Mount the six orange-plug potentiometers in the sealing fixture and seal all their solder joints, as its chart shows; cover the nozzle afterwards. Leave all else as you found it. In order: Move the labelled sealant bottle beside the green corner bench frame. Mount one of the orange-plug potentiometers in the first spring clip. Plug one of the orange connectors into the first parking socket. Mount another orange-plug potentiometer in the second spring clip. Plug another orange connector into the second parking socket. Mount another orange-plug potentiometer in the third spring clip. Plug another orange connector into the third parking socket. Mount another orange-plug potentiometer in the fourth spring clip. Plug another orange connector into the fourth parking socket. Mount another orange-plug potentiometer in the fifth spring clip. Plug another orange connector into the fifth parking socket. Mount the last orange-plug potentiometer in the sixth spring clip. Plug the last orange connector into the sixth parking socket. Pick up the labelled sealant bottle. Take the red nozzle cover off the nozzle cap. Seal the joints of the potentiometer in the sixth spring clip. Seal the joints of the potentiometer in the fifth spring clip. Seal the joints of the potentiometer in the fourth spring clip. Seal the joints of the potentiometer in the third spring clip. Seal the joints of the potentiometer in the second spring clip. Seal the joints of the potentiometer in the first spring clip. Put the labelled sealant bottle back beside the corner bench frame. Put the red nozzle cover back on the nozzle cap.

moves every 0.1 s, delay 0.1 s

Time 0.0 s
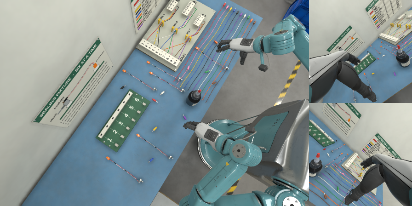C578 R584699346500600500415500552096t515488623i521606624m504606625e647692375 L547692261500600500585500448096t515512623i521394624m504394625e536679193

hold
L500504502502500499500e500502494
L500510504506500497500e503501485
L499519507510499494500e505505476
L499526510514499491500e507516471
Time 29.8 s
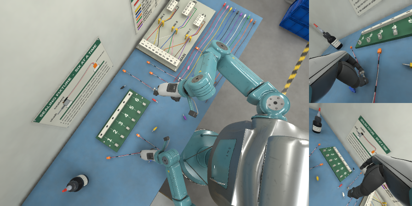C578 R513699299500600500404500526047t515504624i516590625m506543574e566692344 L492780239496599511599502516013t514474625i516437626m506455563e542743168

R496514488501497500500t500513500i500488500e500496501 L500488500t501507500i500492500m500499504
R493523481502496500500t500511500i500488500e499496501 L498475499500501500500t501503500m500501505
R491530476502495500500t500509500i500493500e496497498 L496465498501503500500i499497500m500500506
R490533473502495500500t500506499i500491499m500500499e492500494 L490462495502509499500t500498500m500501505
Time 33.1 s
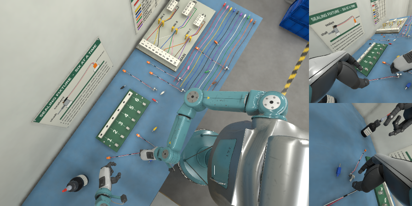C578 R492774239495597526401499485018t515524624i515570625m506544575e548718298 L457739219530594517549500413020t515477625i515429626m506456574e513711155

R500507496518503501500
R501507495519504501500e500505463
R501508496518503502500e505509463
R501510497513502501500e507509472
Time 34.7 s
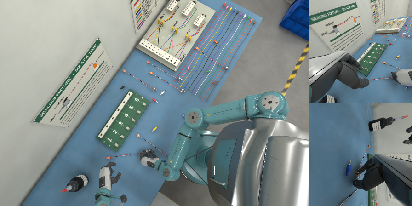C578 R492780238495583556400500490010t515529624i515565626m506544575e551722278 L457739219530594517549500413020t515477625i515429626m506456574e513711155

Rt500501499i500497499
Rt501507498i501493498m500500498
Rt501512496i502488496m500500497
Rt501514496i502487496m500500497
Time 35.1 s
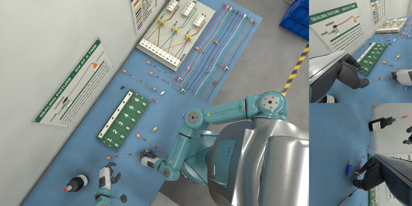C578 R492780238495583556400500490008t515530624i515563625m506544573e551722278 L457739219530594517549500413020t515477625i515429626m506456574e513711155

Rt501514496i502486496m500500497
R499496500m500500497
R498490500m500500497 L500501500
R494481500497500499500m500500497
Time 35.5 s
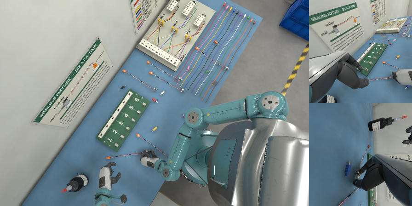C578 R492779238495583556400500490007t515531624i515562625m506544569e550722278 L457739219530594517549500413020t515477625i515429626m506456574e513711155

R489473500491499498500 L500502500
R485470501487498497500m500500497
R484472501484498496500e491487523 L500502500
R484474501482498495500m500500497e490483524 L500502500
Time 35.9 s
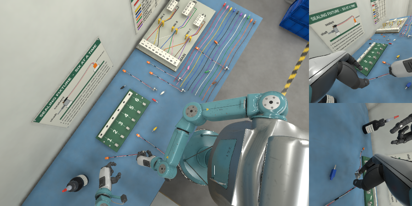C578 R487768238497591541401503488008t515531624i515562625m507544566e547717286 L457740219530594517549500413020t515477625i515429626m506456574e513711155

R484475501482497495500e490480525 L500502500
R484475502482497495500e492480523 L500502500
R484475502482498495500m500501498e494483521 L500502500
R483475501482498496500e497488517
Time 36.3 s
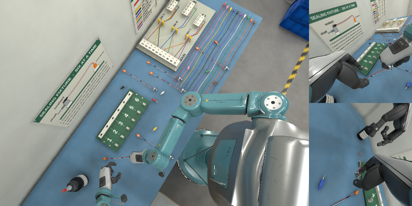C578 R481759237503598520402506483008t515531624i515562625m507544564e544711293 L457741219530594517549500413020t515477625i515429626m506456574e513711155

R483476501482498496500 L500502500
R484476502482497496500
R484476502482497496500 L500502500
R486477502482498495500 L500502500
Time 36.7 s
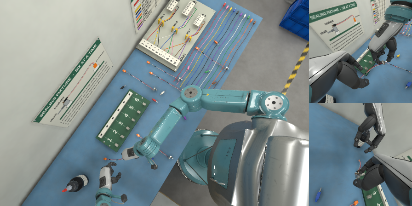C578 R474747237510599491403508477008t515531624i515562625m507545562e542706300 L457742219530594517549500413020t515477625i515429626m506456574e513712155

R489478501482498495500 L500502500
R494479502482498496500 L500502500
R501481503482498496500
R507483504481498496500 L500502500
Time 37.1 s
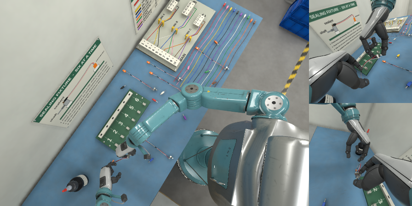C578 R472738236518593466404508472008t515531624i515562625m507545562e543706303 L457742219530594517549500413020t515477625i515429626m506456574e513712155

R511484503481497496500
R513485504482497495500 L500502500
R514486504482497495500
R514485503482497495500 L500502500
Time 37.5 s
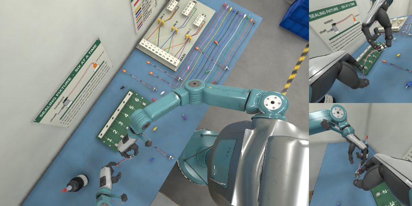C578 R477731237525579444406506467008t515531624i515562625m507545562e547712308 L457743219530594517549500413020t515477625i515429626m506456574e513712155

R514485503482498495500 L500502500
R514486503483498495500 L500502500
R513488504484498496500
R511489502486498497500 L500502500
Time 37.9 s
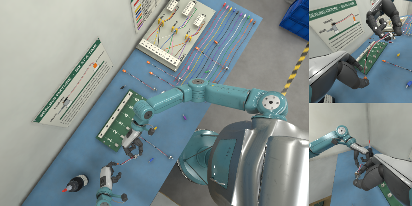C578 R483724238532561428407504462008t515531624i515562625m507545562e552717312 L457744219530594517549500413020t515477625i515429626m506456574e513712155

R508491501488498497500
R506494501491498497500
R504496501495499498500 L500501500
R502498501497499499500
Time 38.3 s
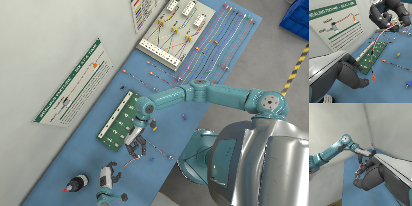C578 R486721238536550421408502460008t515531624i515562625m507545562e554720312 L457744219530594517549500413020t515477625i515429626m506456574e514713155

R501499500
hold
hold
hold
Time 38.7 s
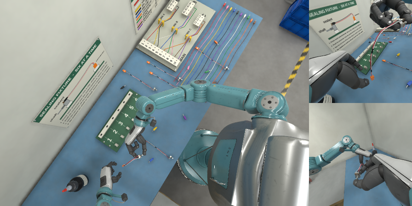C578 R486721238536549421409502460008t515531624i515562625m507545562e554720312 L457744219530594517549500413020t515477625i515429626m506456574e514713155

hold
hold
hold
L504506501500498499500
L509513502501495498500
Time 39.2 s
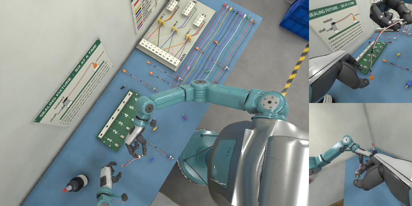C578 R486721238536549421409502459008t515531624i515562625m507545562e554720312 L457745219530594517549500413020t515477625i515429626m506456574e514713155

L512519502501495498500
L512520502500496498500
L510517500500497499500
L508511497
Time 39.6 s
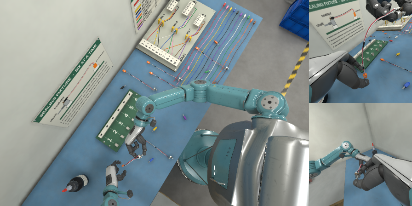C578 R486721238536549421409502459008t515531624i515562625m507545562e554720312 L462753220532593520555499417020t515477625i515429626m506456574e518719152

L506505494
L505502494
L503501495
L502501497
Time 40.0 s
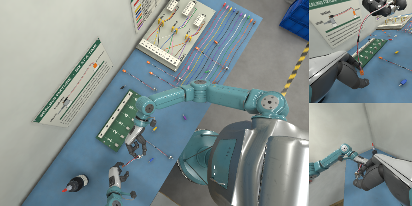C578 R486721238536549421409502459008t515531624i515562625m507545562e554720312 L464754218531593520556499417020t515477625i515429626m506456574e520721149

hold
hold
hold
hold
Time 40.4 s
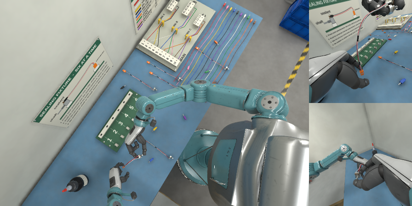C578 R486721238536549421409502460008t515531624i515562625m507545562e554720312 L465754218532593520556499417020t515477625i515429626m506456574e521721149

hold
L498501501500501499500t500494500i500507500
L496502502500502498500
L496502503t500494500i500507500
L497501504t500494500i501507500
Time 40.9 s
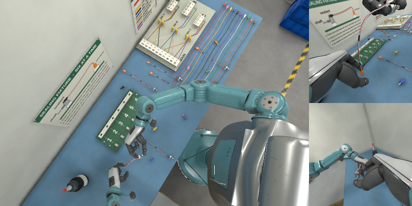C578 R486721238536549421409502460008t515531624i515562625m507545562e554720312 L464755218534592520554498416012t515472625i515434626m506456574e519720151

L497500504t500495500i501507500
L498500504t500494500i501507500
L498500503t500494500i501507500
Lt500494499i501507499
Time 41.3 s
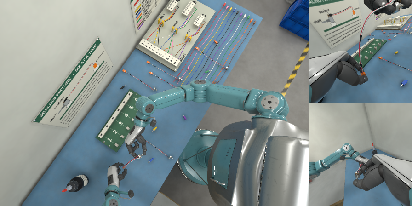C578 R486721238536549421409502460008t515531624i515562625m507545562e554720312 L463755220534592520554498416002t515466625i516442626m506456574e518720153

hold
Lt500495498i500506498
Lt501491497i501509497m500500497
Li501509497
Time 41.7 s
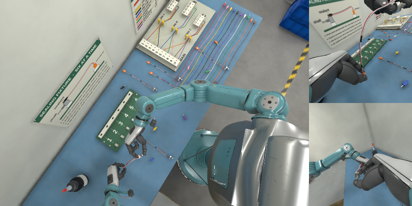C578 R486721238536549421409502460008t515531624i515562625m507545562e554720312 L462755220534592520554498416000t515464625i516445626m506456574e518719153

Lm500500497
Lm500500497
Lm500500497
hold
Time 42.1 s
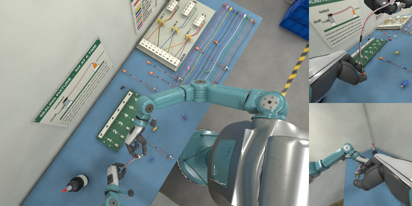C578 R486721238536549421409502460008t515531624i515562625m507545562e554720312 L462755220534592520554498416000t515464624i516445626m506456568e518719153

Lm500500497
B504501495
Lm500500497 B514502480
B526502463
Lm500499497 B533503453
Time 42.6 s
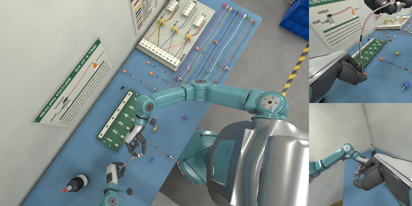C578 R484720243533549419407502463008t515531624i515562625m507545562e554720315 L459755226534592519551499414000t515464624i516445626m507456565e509719159

B533503455
B524502466
B511501485
hold
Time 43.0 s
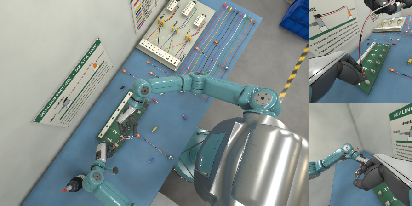C578 R474721261523549416403502475008t515531624i515562625m507545562e553720323 L447755247537592514540498408000t515464624i516445626m507455563e492719172

hold
hold
hold
hold
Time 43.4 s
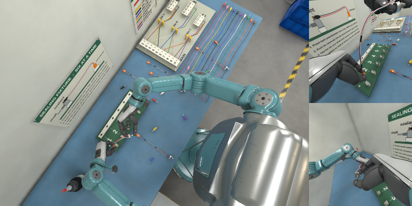C578 R474721260524549416403502474008t515531624i515562625m507545562e553720322 L448755246536592514541498409000t515464624i516445626m507455563e493719171

L500500500
hold
hold
hold
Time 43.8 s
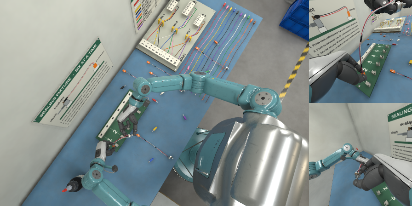C578 R474721260524549416403502474008t515531624i515562625m507545562e553720322 L448755246536592514541498409000t515464624i516445626m507455563e493719172

hold
R497506498500504500500 L497499500501497500500t501488496i502513495
R493513496500508500500 L494499500501494500500t502485495i503516494
R489521494500513500500 L490499499502490499500t502484495
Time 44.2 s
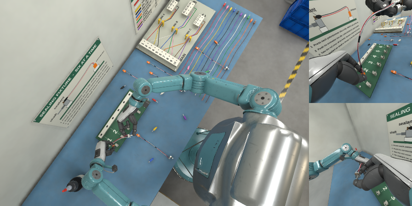C578 R473723260519549415402502479008t515531624i515562625m507545562e554722322 L447755246536592517544499410000t515463624i516446626m507455563e493720171

R485526492500517500500 L487499499503488499500i503516494
R484530491500519500500 L486499499503486499500
R484530491500519500500 L486497500503486499500
R484530491500519500500 L486497500503486499500
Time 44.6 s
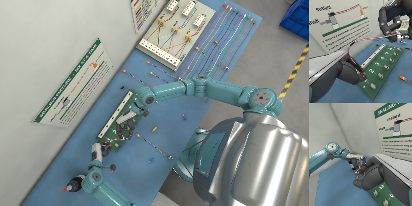C578 R466733257500549413400502502008t515531624i515562625m507545562e558727319 L442754246534591526558501419000t515463624i518446626m507455563e494721170

R484529490500519501500 L486498501503486499500
R484529490500519501500 L486499500503486499500
R484530489500519500500 L486498500503486499500
R484530490500520500500 L487498500503486499500
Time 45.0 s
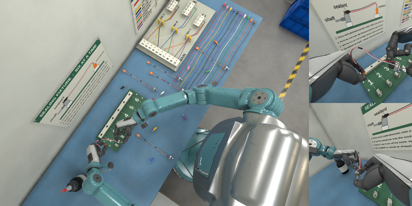C578 R458747252474549417405502531008t515531624i515562625m507545562e562736307 L435753247528589537575504434000t515463624i518446626m507455563e495722169

R484532490500520500500e505514458 L488499500502486499500
R484536490500519500500e502508461 L494502498502487500500
R485539491501518500500e499503465 L502506495503488500500t503485494
R491538493501511500500e497500479 L515512491502492500500
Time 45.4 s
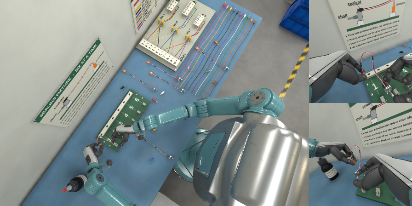C578 R450761249453549427417502555008t515531624i515562625m507545562e563740292 L432754246521587545586505450000t515463624i518446626m507455563e498725166

R497533496e496498493 L526516489
R499524500e496498500 L524514491
R500515501500501500500e497499500 L516509495
R500507501 L507504497
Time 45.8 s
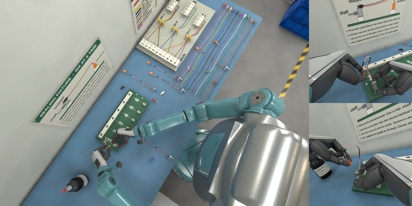C578 R450772248450549428419502558008t515531624i515562625m507545562e562739290 L441759243520587546588505452000t515463624i518446626m507455563e504730159

hold
Lt504485495
hold
hold
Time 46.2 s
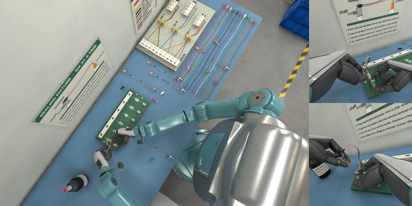C578 R450773248450549429419502558008t515531624i515562625m507545562e562739290 L441759242520587546588505452000t516463624i518446626m507455563e505730159

R501499499502501499500 L505503502501495498500
R502499499504502500500 L509506504502490496500
Re501501499 L512508506501492497500
R501502501 L511508507
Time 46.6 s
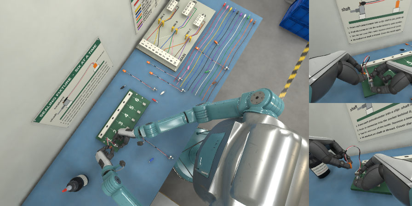C578 R450772247448551431420500560008t515531624i515562625m507545562e563740289 L444761244518585549592503461000t516463624i518446626m507455563e508733159

L507506505
R500501500
Rt502514496i502486495
hold
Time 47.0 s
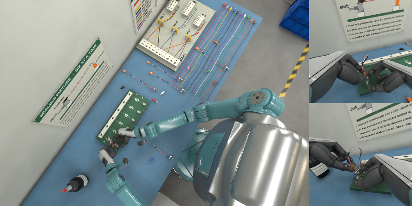C578 R450773248448551431420500560008t515531624i515562625m507545562e562740290 L446763245518585549592503461000t516463624i518446626m507455563e509734159

hold
R500501500 L502502501
R501502499e499499504 L504503502
R502502499e499499505 L505504503
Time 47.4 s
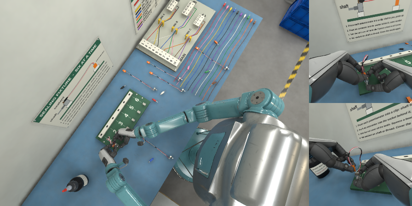C578 R450773248448551431420500560008t515530624i515562625m507545562e562740290 L447763245518585549592503461000t516463624i518446626m507455563e509734159

R502502499e500500504 L504504503
Re500500503 L502504502
R501502499 L501504500
R501502499 L500504500
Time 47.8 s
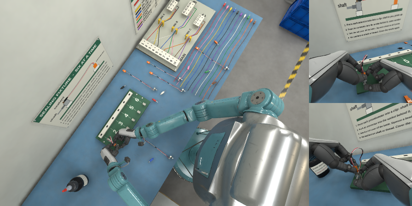C578 R451774247448551431420499560008t515531624i515563625m507545562e562740291 L448765246518585549592503461000t516463624i518446626m507455563e510735160

R501503499e498498503 L500505500
hold
Lt504485495
hold
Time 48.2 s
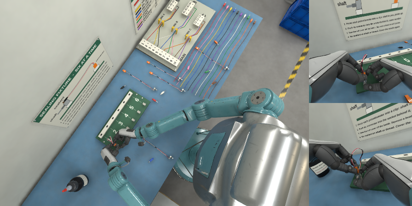C578 R451774247448551431420499560007t515532624i515563625m507545562e562739292 L448766246518585549592503461000t516463624i518446626m507455563e510735160

hold
Rt500506499i501492498 L500501500
Rt500501500i500500501 L500503500
Rt500499500i500501500 L500504500
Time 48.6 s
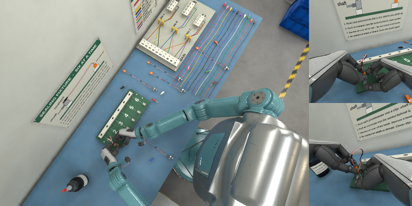C578 R451774247448551431420499560008t515531624i515565626m507545562e562739292 L448767246518585549592503461000t517463624i518446626m507455563e510735160

Rt500498500i500501500 L501504500
Rt500497500i500501499 L500504499500500499500
Rt500497500i500502500 L500504500
Rt500497500i500503500
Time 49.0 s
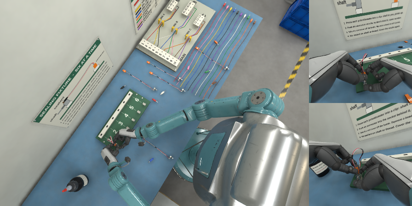C578 R451774247448551431420499560012t515528624i515567626m507545562e562739292 L448767246519585549592502461000t518463624i518446626m507455563e511735160

Ri500503500
hold
hold
hold
Rt500498500i500502499m500499504 L498495498
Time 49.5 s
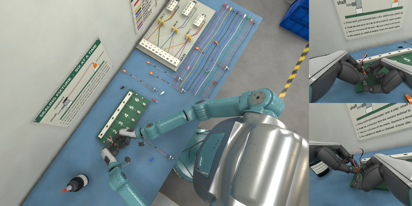C578 R451774247448551431420500560015t515527624i515569625m507545562e562739292 L448767247519585549592502461000t518463624i518446626m507455563e511735160

Rm500498507 L494487496
R500499500t500498500i500502500m500499508 L482481494
R501499501m500500506 L472482493
R502499504m500500502e500499509 L466487502
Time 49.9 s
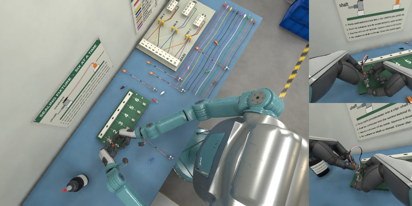C578 R451774247448551431420500560017t515525624i515570625m507543569e562739292 L445763245519585549592502461000t518463624i518446626m507455563e508733160

R503498506m500500502e501499514 L466495514
R506494509m500500502e504501516 L471505525
R507491510i500498500 L477512529
R507487509m500500502 L483517530
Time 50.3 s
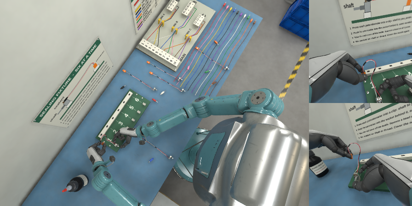C578 R453773250448551431420500560018t515525624i515572625m507543573e563739299 L430762251520585549592501460000t518463624i518446626m507455563e498727174

R505486507 L487519527
R502487504t501499500 L493518518
R501490501 L498514508
L500509502
